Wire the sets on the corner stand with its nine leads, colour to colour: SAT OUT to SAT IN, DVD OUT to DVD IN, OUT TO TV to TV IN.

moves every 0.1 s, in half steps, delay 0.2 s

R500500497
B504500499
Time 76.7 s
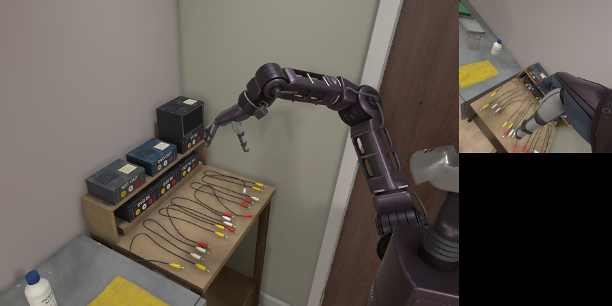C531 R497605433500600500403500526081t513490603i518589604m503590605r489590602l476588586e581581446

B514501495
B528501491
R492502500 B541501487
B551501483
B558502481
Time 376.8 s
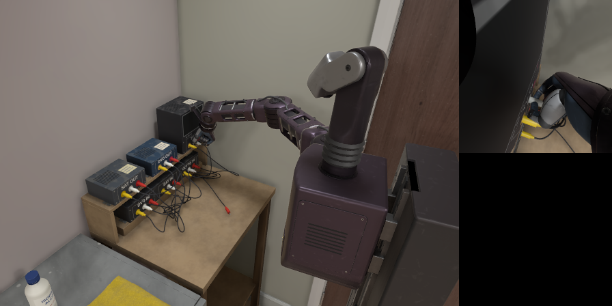C531 R467665541440580498551540576000t514531590i515549592m506538553r492536547l482535543e537606488

hold
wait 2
R487498499
R484498500
R483498501
R486498501i506477480m500500499
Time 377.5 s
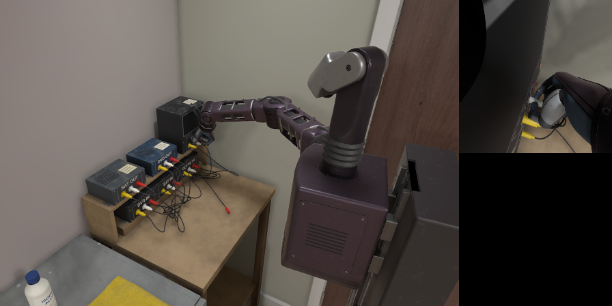C531 R467665541440580498551540576000t513531590i515549592m506538553r492536547l482535543e537606488

R498498496
R506500494
R509500493t505521485i506477481
hold
Rt503520486i505479483
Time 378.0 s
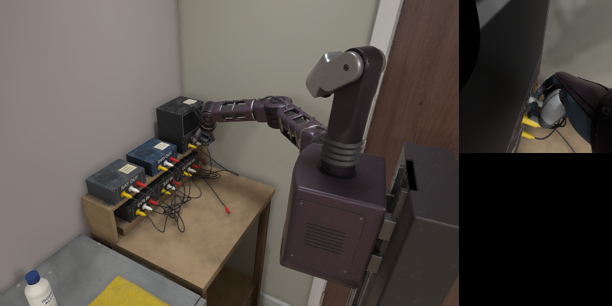C531 R467665541440580498551540576000t514531590i515549592m506538552r492536547l482535543e538606489

Rt504522484i506477481
hold
Rt502512493i503487492
R504498498t500500499i500499500
Rt500498500i500502500
Rt500496500i500504500
R502500497t500493500i499507499m500499502r500500501l500500501
Ri499506499m500499505r500500503l501497503
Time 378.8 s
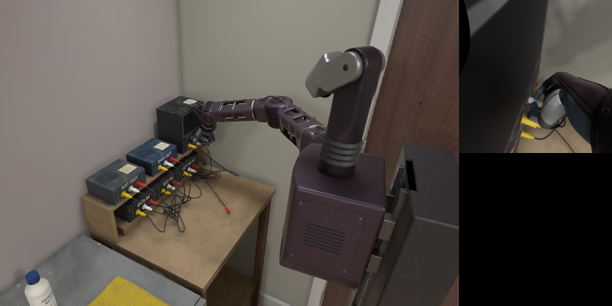C531 R467665541440580498551541576002t514529590i515550593m506538552r492536547l482535543e539606489

R504496498t500497500i499503499r500499503l500499503
R508492498500496500500m500500505r500498505l501498503e508488502
R517484494500490500500m500500505r500499503l500500504e527486505
R529476490500482500500m500500505r500501503e549486508
R542474481503466499500r500500502
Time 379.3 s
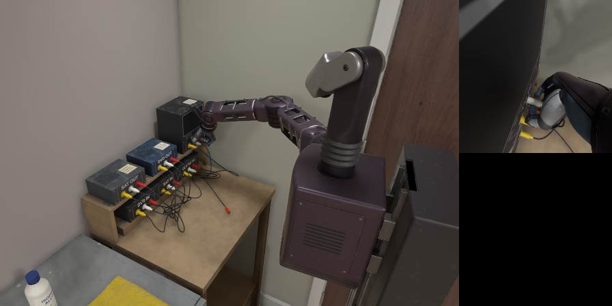C531 R468665541440580497550540576011t514523590i514556591m506537558r492535551l482533546e539605489

R547478468504448498500l500500501
R544488449508428495500
R534496427512412496500r500499501
R521504410515402495500l501500501
R510508401515396495500
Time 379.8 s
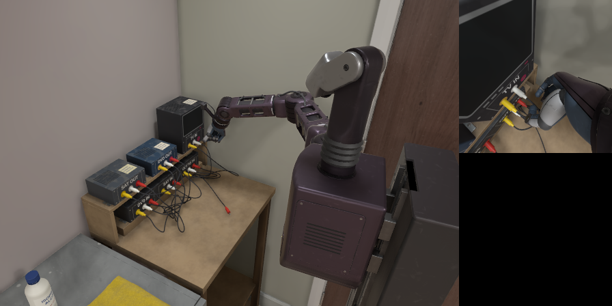C531 R478660534446582478519537591010t514523590i514556591m506537562r492535554l482533549e556602491

R508516400514392497500r500500501
R511526407511390497500
R518538420508390498500
R526550434507390500500
R532560447508394507500e477514503
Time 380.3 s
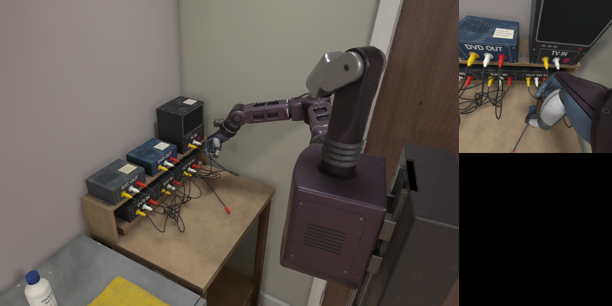C531 R483664509483588455438526574010t514523590i514556591m506537562r492534556l482533550e567604490

R539568458508396514500
R541576466506404522500
R537586469504416525500
R526582471501434526500
R517570475501452522500
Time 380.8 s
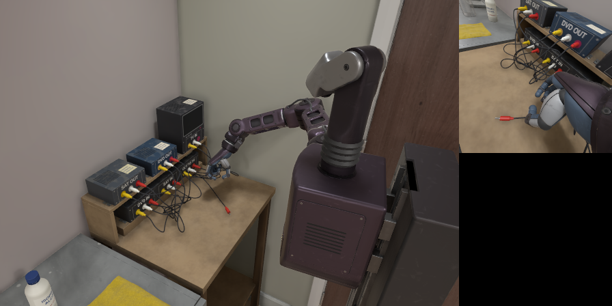C531 R493680497516591463401516495010t514523590i514556591m506537562r492534556l482533550e563609490

R510550480500470516500
R504528489500486507500
R501512494
R501502498500498500500
hold
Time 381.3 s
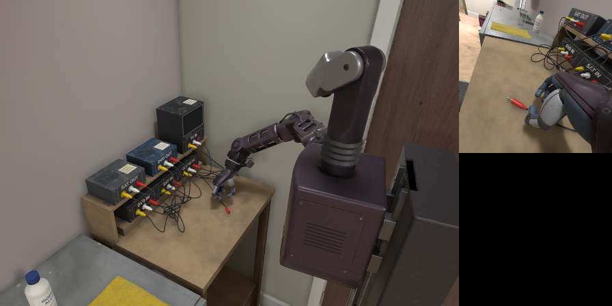C531 R497696492514594469409500459010t514523590i514556591m506537562r492534556l482533550e557618489

hold
hold
hold
R505512484500504500500
R512528472500508500500
R515536467500508500500
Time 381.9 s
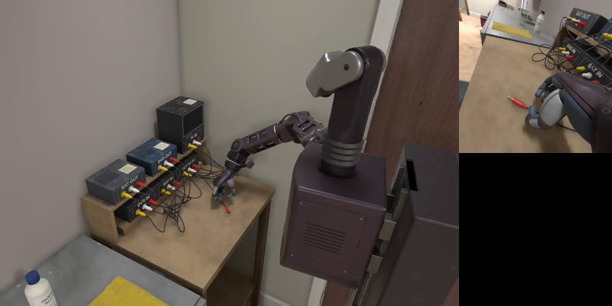C531 R497697492514594469409500458010t514523590i514556591m506537562r492534556l482533550e557618489

R514534473503506499500
R506526485
R501520494500502500500
hold
R499502497
